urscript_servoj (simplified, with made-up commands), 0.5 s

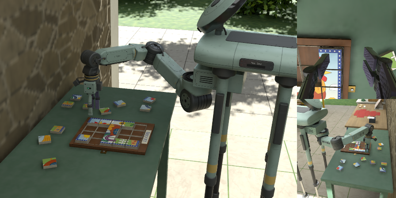R joints 42 108 -80 104 -70 94 53, 687 106 906, 0 0 -100, 19 -98 0, 63. Torso joints 574. Base. Camera -66 1531 1676, 29 -87 -41, -94 -33 2
servoj([0.7363, 1.8918, -1.4034, 1.8146, -1.2178, 1.6465, 0.9244])
rq_move(121)
set_torso([0.574])
set_base([0.000, 0.000, 0.0000])

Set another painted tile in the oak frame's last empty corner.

servoj([0.8104, 1.8372, -1.4421, 1.6019, -1.2989, 1.6920, 0.5185])
set_base([0.000, 0.000, 0.0001])
